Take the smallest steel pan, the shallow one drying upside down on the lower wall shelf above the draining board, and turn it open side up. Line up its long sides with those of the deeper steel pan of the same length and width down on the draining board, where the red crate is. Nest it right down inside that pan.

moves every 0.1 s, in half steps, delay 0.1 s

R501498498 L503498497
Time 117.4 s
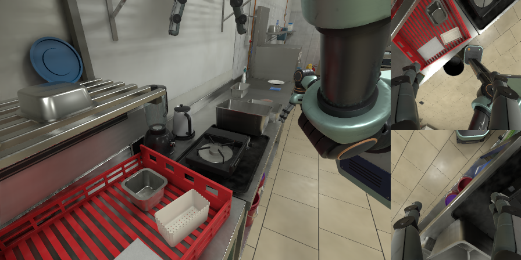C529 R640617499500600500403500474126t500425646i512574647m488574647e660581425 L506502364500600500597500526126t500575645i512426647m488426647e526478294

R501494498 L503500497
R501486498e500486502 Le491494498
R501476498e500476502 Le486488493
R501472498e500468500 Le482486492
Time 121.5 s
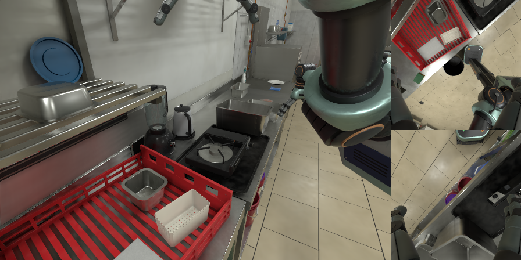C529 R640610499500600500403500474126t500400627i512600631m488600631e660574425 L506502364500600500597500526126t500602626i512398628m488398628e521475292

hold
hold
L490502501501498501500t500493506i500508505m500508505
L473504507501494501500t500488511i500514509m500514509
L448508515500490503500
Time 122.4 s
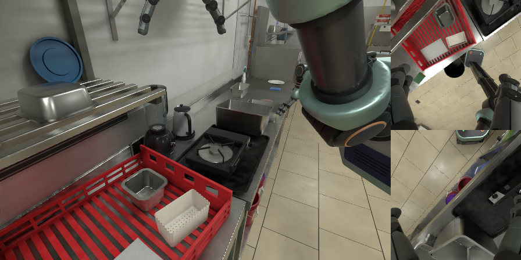C529 R640611499500600500403500474126t500398626i512602629m488602629e660574425 L484506370498600501592501540126t500586639i512415640m488415640e511479301

L385524523504474504500t500491504i500505502m500505502
L388526520507472504500t500498501i500502501m500502501
L385526517508470506500t500494502i500507503m500507503
L384528513510470507500t500490504i500510505m500510505
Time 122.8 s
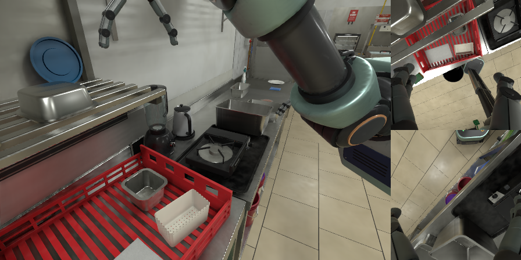C529 R640610499500600500403500474126t500398626i512602629m488602629e660574425 L463511375497600504583500555126t500580642i512418641m488418641e503483310

L384530513511470509500t500489504i500510504m500510504
L387530510511470511500t500504499i500497499m500497499
L385532509513468513500t500511496i500492497m500492497
L385532506514470517500i500492497m500492497
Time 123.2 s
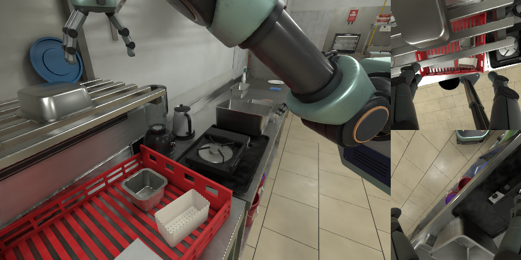C529 R640610499500600500403500474126t500398626i512602629m488602629e660574425 L438518377491599510569499572126t500575644i512424644m488424644e498487321

L390532505513470519500
L405526501513474519500
L422522501510480518500
L448512501506486514500
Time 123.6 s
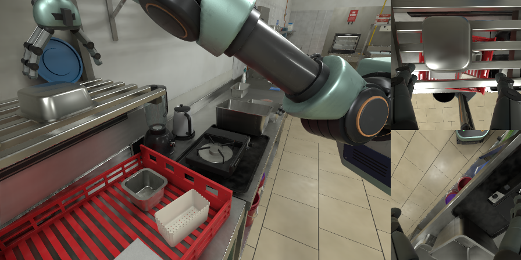C529 R640611499500600500403500474126t500398626i512602629m488602629e660574425 L414526378476596515552499585126t500584641i512419642m488419642e494492331

L469506500504490510500
L489500500
hold
L504496496
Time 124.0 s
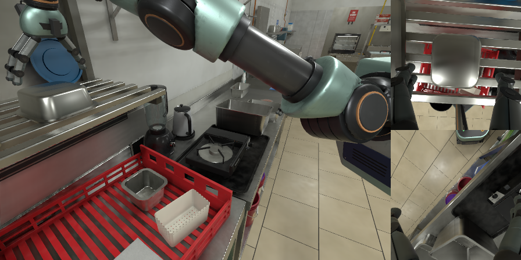C529 R640611499500600500403500474126t500398626i512602629m488602629e660575425 L409527379472595516549500587126t500584641i512419642m488419642e494494334

hold
hold
L503506500
L500514500500502500500
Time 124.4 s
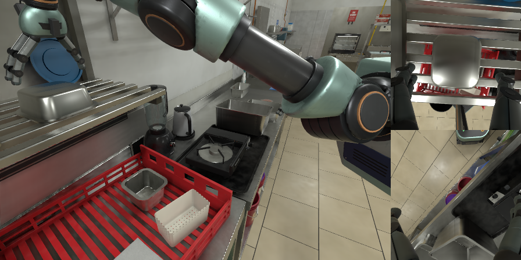C529 R640610499500600500403500474126t500398626i512602629m488602629e660574425 L408527379472595516549500587126t500584641i512419642m488419642e494494334

L499524501
L496532501501502501500
L496538501501502501500
L494538500500502500500
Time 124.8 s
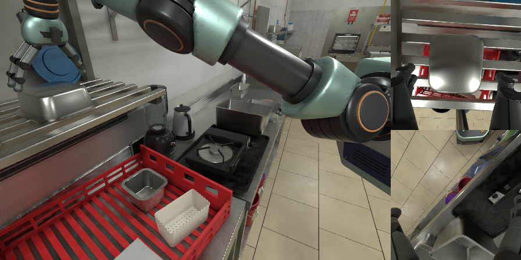C529 R640611499500600500403500474126t500398626i512602629m488602629e660574425 L407533379472594516550500587126t500584641i512419642m488419642e492497332

L496530501
L497524503
L501514501
L504508499
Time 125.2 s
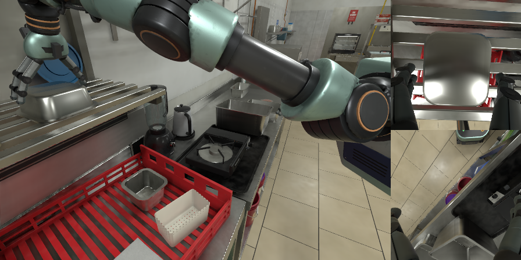C529 R640610499500600500403500474126t500398626i512602629m488602629e660574425 L405540380472595516550500586126t500584641i512419642m488419642e491499333

hold
hold
hold
hold
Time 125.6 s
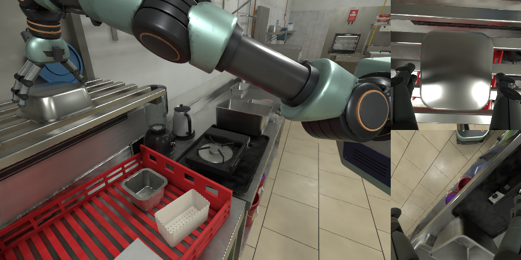C529 R640610499500600500403500474126t500398626i512602629m488602629e660574425 L405540380472595516550500586126t500584641i512419642m488419642e491499333

hold
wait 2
L510494496
hold
L509496494
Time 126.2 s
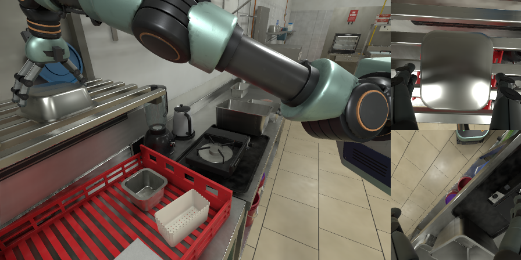C529 R640610499500600500403500474126t500398626i512602629m488602629e660574425 L405540380472595516550500586126t500584641i512419642m488419642e491499332

hold
hold
Lt500494503i500503502m500503502
Lt500486504i500511504m500511504
Lt500486504i500512504m500512504
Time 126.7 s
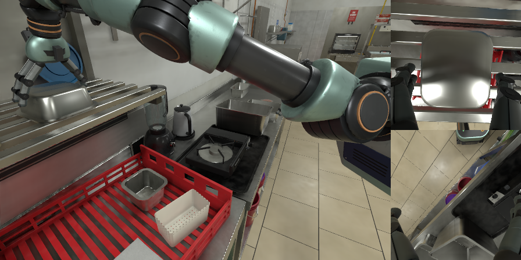C529 R640611499500600500403500474126t500398626i512602629m488602629e660574425 L405540380472595516550500586126t500581642i512420643m488420643e491499332

Lt500491502i500511503m500511503
Lt500501500i500508501m500508501
Lt500511497i500502501m500502501
Lt500502500i500507502m500507502
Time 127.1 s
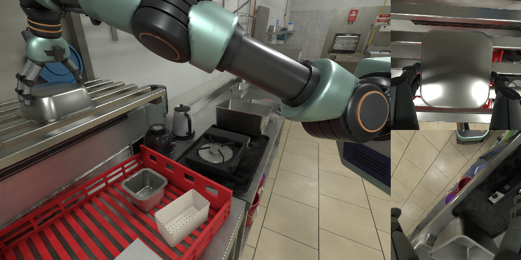C529 R640610499500600500403500474126t500398626i512602629m488602629e660574425 L405540380472595516550500586126t500575644i512432646m488431646e491499332

Lt500489504i500514504m500515504
Lt500477506i500521504m500522504
hold
Lt500474507i500524501m500525501
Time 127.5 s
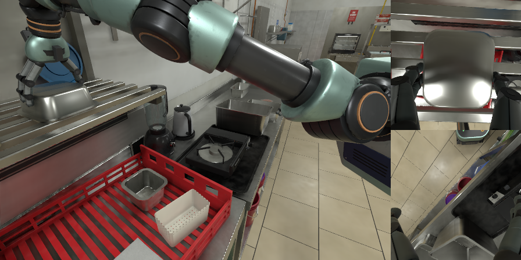C529 R640610499500600500403500474126t500398626i512602629m488602629e660574425 L405540380472595516550500586122t500574645i512435648m488434647e491499332

L509494497
L510488496
L514478492m500523502
L520470489
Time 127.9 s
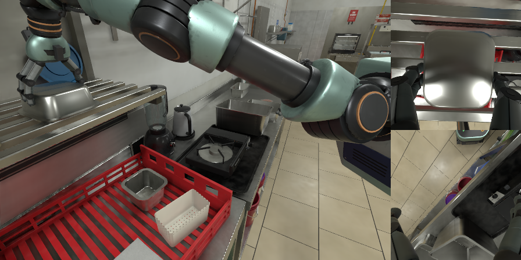C529 R640611499500600500403500474126t500398626i512602629m488602629e660574425 L406539380472595516550500586122t500575645i512436647m488435647e491498331

L523466486
L521466487
L517474489
L513484493
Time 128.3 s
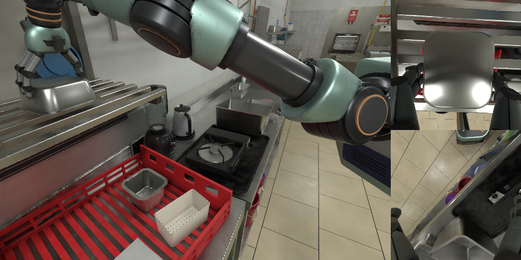C529 R640610499500600500403500474126t500398626i512602629m488602629e660575425 L409533378472595516550500586122t500575645i512436647m488435647e492496328

L507492496
hold
hold
hold
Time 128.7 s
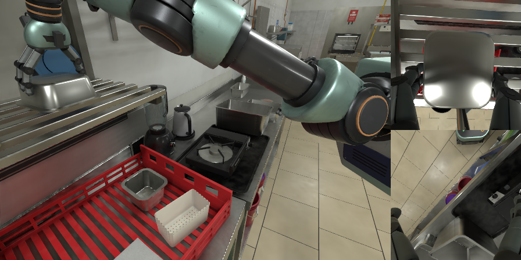C529 R640611499500600500403500474126t500398626i512602629m488602629e660574425 L409533378472595516550500586122t500575645i512436647m488435647e492496327

hold
hold
hold
L507494496
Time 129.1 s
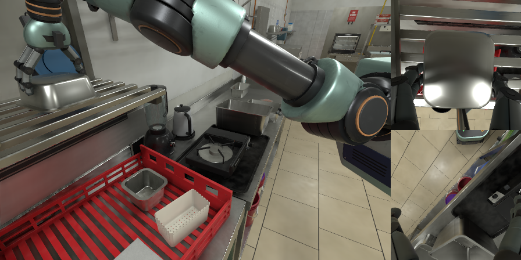C529 R640610499500600500403500474126t500398626i512602629m488602629e660574425 L409532378472595516550500586122t500575645i512436647m488435647e492496327

hold
hold
R501496496497502506500t500503503i500496502m500496502 L513494502503506500500
R499492496494506514500t500512510i500487508m500487508 L520492506506514500500
R493488496490512524500t500512510 L530488513507524499500
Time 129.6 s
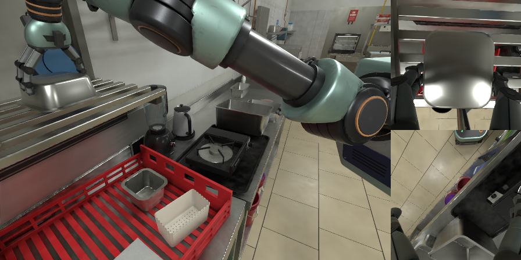C529 R639610499496600498403495476126t500401629i512598632m488598632e661574426 L410532379473594519554499584122t500575645i512436647m488435647e492496325

R487484493484516532500t500512509i500487508m500487508 L537486520509532497500
R483480489477520539500t500510508i500489507m500489507 L546486530511542497500
R482476487473520544500t500504503i500497502m500497502 L551484534516546499500
R480472483468522548500t500500501i500498501m500498501 L555484536518550499500
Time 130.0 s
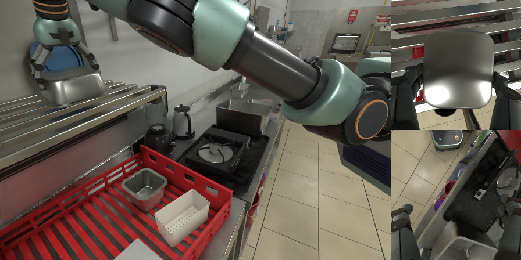C529 R634606497469594485406468492126t500414639i512584640m488584640e667569429 L418530386482593533575492565122t500575645i512436647m488435647e492496321

R480470480467522549500t500502501i500499500m500499500 L555484533518550499500
R483470477467520546500t500511505i500492504m500492504 L553484532518548502500
R485468476464520546500t500503502i500499501m500499501 L555484533521548502500
R483468474461518543500t500504502i500499501m500499501 L556486532521548502500
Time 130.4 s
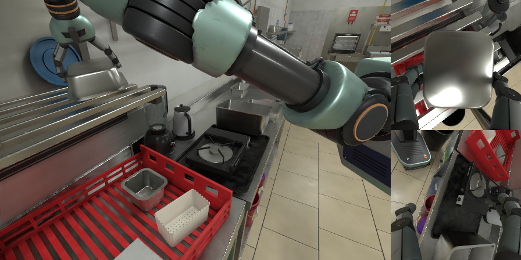C529 R629600493438573471422440517126t500420642i512581642m488581642e674568431 L429527394496587549593486533122t500575645i512436647m488435647e492498317

R485468473460516545500t500511504i500493503m500493503 L558488530521548504500t500475507m500524503
R485468476460514545500t500500501i500501500m500501500 L559488532523548506500
R486470474459514543500t500506503i500495503m500495503 L561488530525546506500
R485468476459512543500t500492497i500504499m500504499 L562488529525546506500
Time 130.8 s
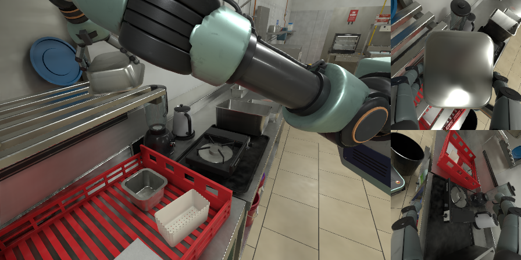C529 R624593488416540463446428544126t500423644i512580643m488580643e678569430 L441525402512578561599487497122t500575645i512436647m488435647e491501314

R485468473459510543500t500494497 L563490530527544507500
R485468476459508543500i500503499m500503499 L566490530528544509500
R483468477456506543500 L568490529530544507500
R483468480459504543500 L569492528530540507500
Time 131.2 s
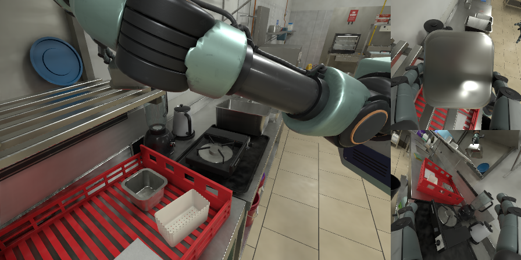C529 R620585484408501462471433569126t500417641i512582642m488582642e679575427 L454524409529567569593497464122t500575645i512436647m488435647e489506312

R485470479459502543500 L572494528532540507500
R486470480459500543500 L576496526537538506500
R483470480459498546500 L580498528538538505500
R483472483459496546500 L587502529540536500500
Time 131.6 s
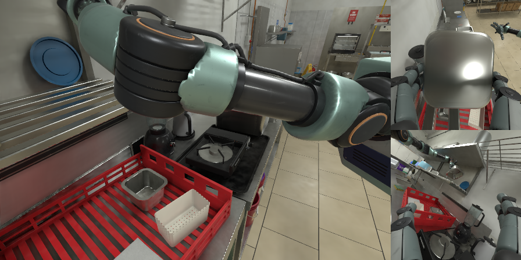C529 R617579481413462468489451587126t500417641i512582642m488582642e675582422 L469523416546551573579514441122t500575645i512436647m488435647e487515310

R483472486459494546500 L592504531538532496500
R485474487461494543500 L593506532538530490500
R486474489466494542500 L592508531535528488500e487610535
R487474487466492542500 L597510533534526483500
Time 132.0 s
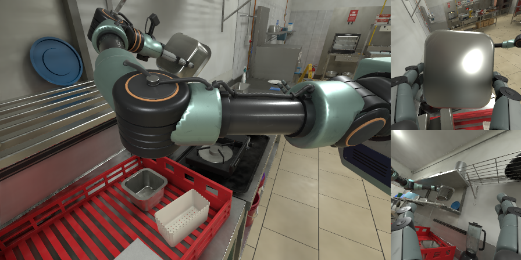C529 R613573479432430480497475597126t500417641i512582642m488582642e668589416 L487524424564528572566528430122t500575645i512436647m488435647e483534314

R486472489466490545500 L606510539531526481500t500476506m500525502
R486474489466488545500 L608510542527528479500
R487476490468488542500 L607508546526526478500
R490480493474490534500 L608510551520526478500
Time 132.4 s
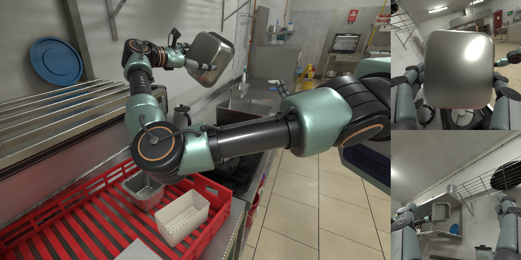C529 R609567478461408497492501600126t500417641i512582642m488582642e659594409 L512527435580501559555535424122t500576644i512437647m488436647e487560330

R496484493483494525500 L608508551514524478500
R500490494490496515500 L615508552510526476500
R503494494496498507500 L614510553506526475500
R504496496 L611510556502526476500
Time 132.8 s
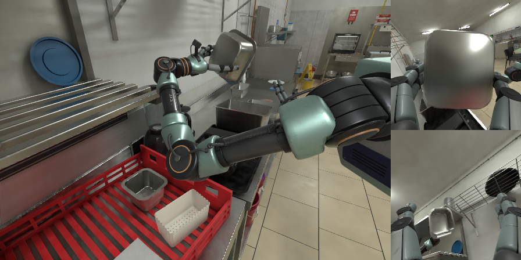C529 R609565478469405503489506599126t500417641i512582642m488582642e654595405 L531529444588485545547532418122t500576644i512437647m488436647e502580354

L613510558499526473500
R504496496500500500500 L610512558496526473500
L608514556493526473500
L613512558492528472500
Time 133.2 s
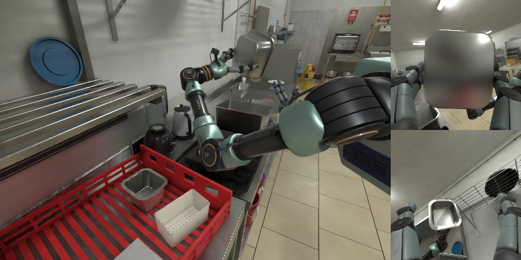C529 R609565477469405503489507599126t500417641i512582642m488582642e654596404 L554532457591468528536522409122t500576644i512437647m488436647e525588374

L611512556489526472500
L611514556488524473500
L613514555485524473500
R501498496 L607512549483520477500
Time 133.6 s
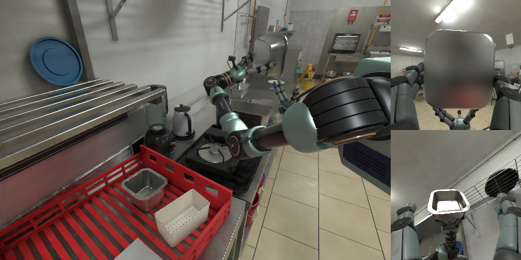C529 R609565477470405503489507599126t500417641i512582642m488582642e654596404 L577535470586451514520507402122t500576644i512437647m488436647e547586387

L599510543483518480500
L577508533487514484500
L558506522490508487500
L534502512493504493500
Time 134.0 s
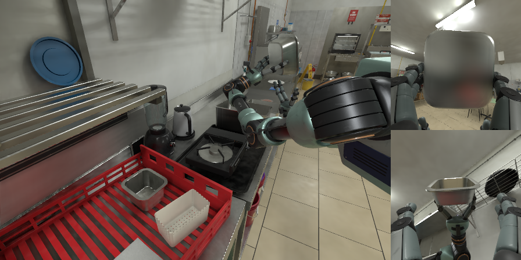C529 R609565478470405503489507599126t500417641i512582642m488582642e654596405 L595537478580442510510496401122t500576644i512437647m488436647e559580393

R500496494 L514500503
hold
hold
hold
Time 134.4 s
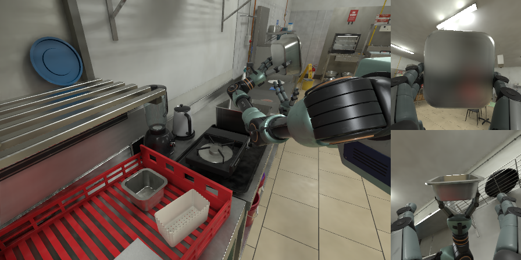C529 R609565477469405503489506599126t500417641i512582642m488582642e654596405 L596537479580441511509494401122t500576644i512437647m488436647e560580394

hold
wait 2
L500496494
R501494493 L496496493
R502492490 L494496494
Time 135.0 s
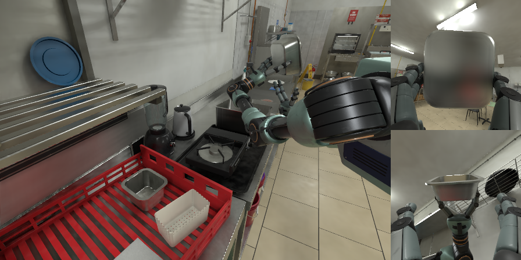C529 R609565477469405503489506599126t500417641i512582642m488582642e654596404 L596537479580441511509494401122t500576644i512437647m488436647e560580393

hold
hold
hold
R500490497
R496482499
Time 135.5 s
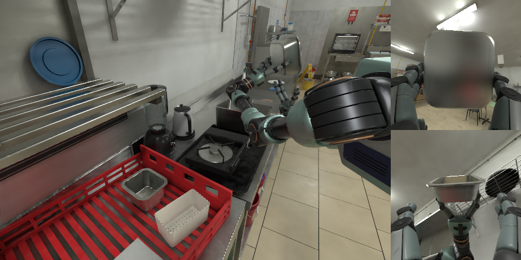C529 R609564477469405503489506599126t500417641i512582642m488582642e654597403 L595537479580441511509494401122t500576644i512437647m488436647e560580393

R490470498
R486458497 Lt500477507
R484454498
R484452498
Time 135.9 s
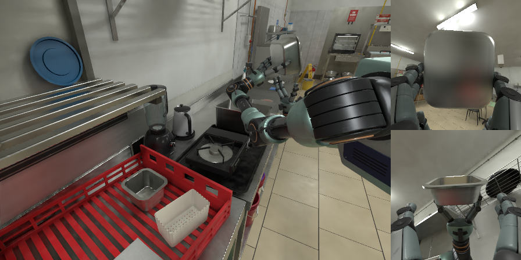C529 R606557478469405503489506599126t500417641i512582642m488582642e653597402 L595537479580441511509494401122t500576644i512437647m488436647e560580393

R487456498499500499500
R490462496
R493472496
R496480496
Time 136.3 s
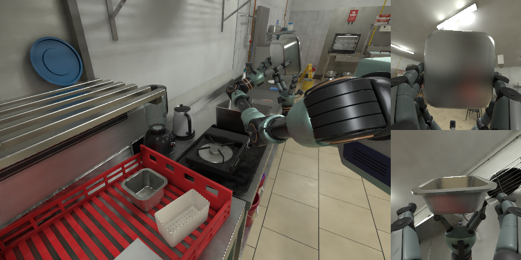C529 R604550478469405503489507599126t500417641i512582642m488582642e651597401 L595537479580441511509494401122t500577644i512437647m488437647e560580393

R500488497
R500494497
hold
hold
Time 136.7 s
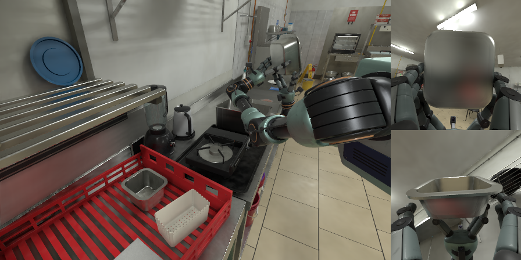C529 R604549478469405503489507599126t500417641i512582642m488582642e651597401 L595537479580441511509494401122t500577644i512437647m488437647e560580393

R501496496t500506503i500494503m500494503
Rt500514505i500486505m500486505
hold
Ri500490502m500490502
Rt500492497i500498501m500489500
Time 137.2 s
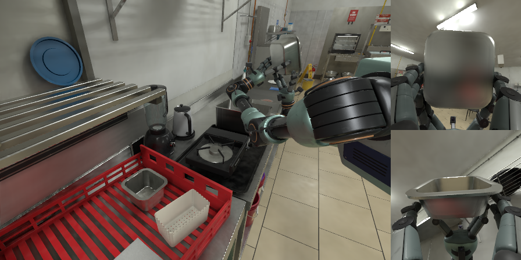C529 R604548478469405503489507599126t500426644i512572646m488570647e651597401 L595537479580441511509494401122t500577644i512437647m488436647e559580393

Rt500500501i500492503m500494502
Rt500513505i500485505m500489504
Rt500526508i500480505m500485505
Rt500525507m500484504
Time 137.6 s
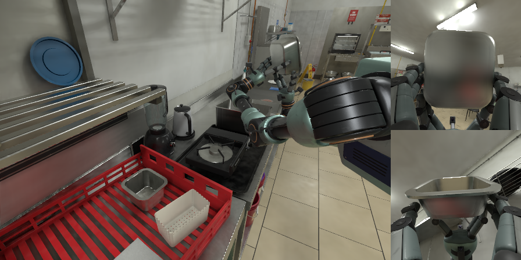C529 R604549478469405503489507599126t500425645i512570647m488567647e651596401 L595537479580441511509494401123t500577644i512437647m488437647e560580393

Rt500529507i500476502m500479502
Rt500528507
Rt500527507i500476503
hold
Lt500483506i500516502m500517503
Lt500494502i500505501m500506501
Lt500501500i500499500m500499500
Lt500502500i500498500m500498500
Lt500503499i500497500m500497500
Lt500503498i500496500m500496500
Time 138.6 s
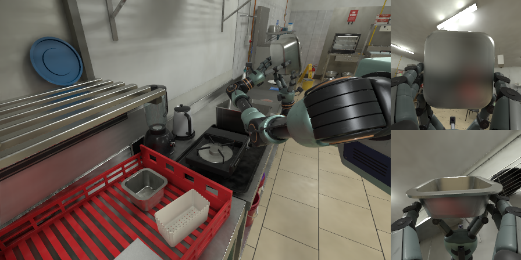C529 R604549478469405503489507599126t500425645i512569646m488567646e651596402 L595537479580441511509494401126t500580643i512434647m488433646e560580393

Lt500507495i500488497m500487497
Lt500506496i500488498
Lt500501499i500491498m500492498
Lt500496503i500496499
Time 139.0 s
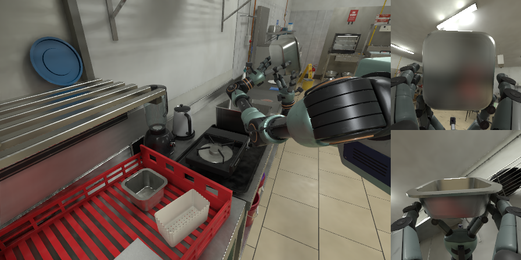C529 R604549478469405503489507599126t500425645i512569646m488567646e651597401 L595537479580441511509494401126t500585640i512421644m488421644e560580393

Lt500494503
hold
L500498494t500498501
L497500494
L492500494
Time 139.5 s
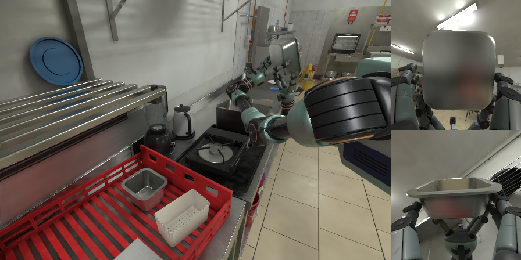C529 R604549478469405503489507599126t500425645i512569646m488567646e651597401 L595537479580441511509494401126t500580642i512421644m488421644e559580393

L479504493
L465508490500500503500
L445512484500502506500
L428512481501502510500t500495502i500505502m500504502
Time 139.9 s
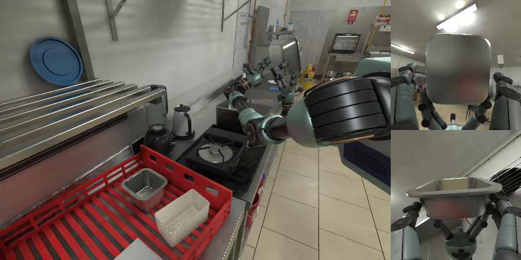C529 R604549478469405503489507599126t500425645i512569646m488567646e651597401 L590539478581442511509494401126t500580643i512421644m488421644e555580393

R499496496499494501500 L420512478501502513500t500488503i500513503m500511503
R500496494496484501500 L425510478500502514500m500511502
R500494494490468501500 L441508480500500514500t500492501i500511501m500510501
R503494494486452503500 L459504484501500510500t500497500i500512500m500513500
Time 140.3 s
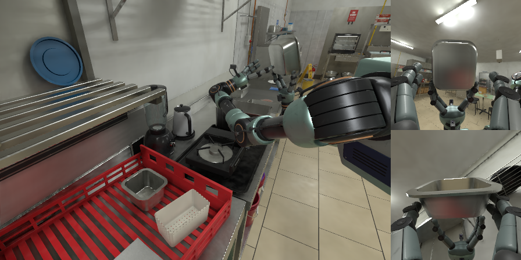C529 R603549478468405503477511597126t500425645i512569646m488567646e651597401 L572542474586451510509495400118t500569645i512434647m488433646e544579391

R504494496479432504500 L480500488t500496500i500511500m500512500
R504496499473418504500 L494498494500502503500t500491500i500511500m500512500
R503496497472412503500 Lt500491500i500511500m500512500
R503496497470410504500 Lt500491500i500511500m500512500
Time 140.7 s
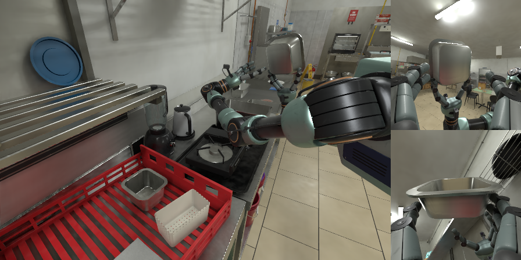C529 R603549478469405503436523573126t500425645i512569646m488567646e651596402 L569543473588453509508495400100t500563646i512445647m488445646e541578391

R501494496470410504500 Lt500492500i500511500m500512500
R501494496470408504500 Lt500492500i500512500m500512500
R500496494470408504500 Lt500491500i500511500m500510500
R501496496470408504500 Lt500491500i500505500m500505500
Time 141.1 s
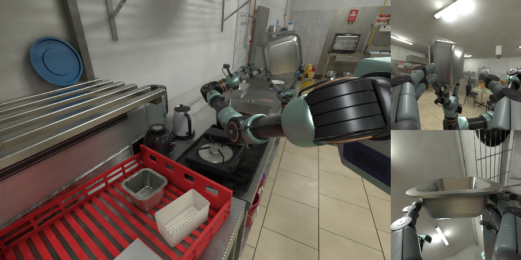C529 R603549478469405503406531512126t500425645i512569646m488567646e651596402 L569543473588453509508495400077t500553646i512459647m488459646e541578391

R501496496472410503500 Lt500490500i500504500m500504500
R503494497472410503500 Lt500490500
R503496497470408501500 Lt500491500
R501496496472408503500 Lt500496499i500506499m500506499
